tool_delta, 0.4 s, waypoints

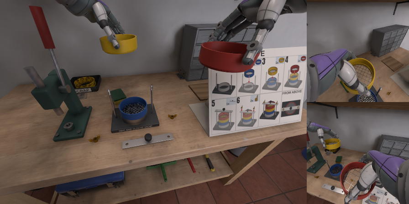R 154 73 270, -48 87 -8, -16 0 99, 96, tips 18 -20 120, 21 101 123, 3 101 123, -14 97 120. L -105 83 404, 49 87 0, 0 0 -100, 96, tips 20 13 123, 21 -108 121, 2 -107 122, -15 -102 120. Base. Head -11 39. Camera 383, 0 63 78, 100 0 0

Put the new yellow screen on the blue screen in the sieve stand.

R500500499500500500495t496512504i500489502m500491500r502491500 L458548626499496502494t494481502i500516503m500515501r502514501 B500500500 E500500
